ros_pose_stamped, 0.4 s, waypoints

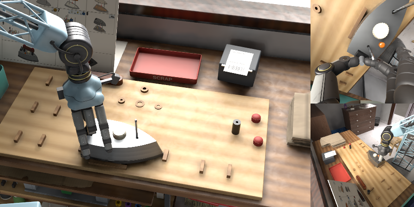R 522 -197 102, -2 -2 -100, -97 -23 3, 10, tips 0 -19 157, 30 100 175, 0 14 159, -30 101 174. Base. Camera -401 -324 1088, 71 -5 -71, -8 -100 -2
pose: {position: {x: 0.5218, y: -0.1975, z: 0.1017}, orientation: {x: 0.785, y: -0.619, z: -0.002, w: 0.015}}
gripper: {position: 0.0097}
thumb: {thumb_x: 0.0000, thumb_y: -0.0186, thumb_z: 0.1573}
index: {index_x: 0.0303, index_y: 0.0998, index_z: 0.1745}
middle: {middle_x: 0.0000, middle_y: 0.0145, middle_z: 0.1595}
ring: {ring_x: -0.0303, ring_y: 0.1006, ring_z: 0.1743}
base: {forward: 0.0000, left: 0.0000, turn_left: 0.000}

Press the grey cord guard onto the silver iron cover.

pose: {position: {x: 0.5212, y: -0.1983, z: 0.0921}, orientation: {x: 0.785, y: -0.619, z: -0.002, w: 0.015}}
gripper: {position: 0.0000}
thumb: {thumb_x: 0.0000, thumb_y: 0.0009, thumb_z: 0.1453}
index: {index_x: 0.0303, index_y: 0.0971, index_z: 0.1748}
middle: {middle_x: 0.0000, middle_y: -0.0150, middle_z: 0.1394}
ring: {ring_x: -0.0303, ring_y: 0.0965, ring_z: 0.1755}
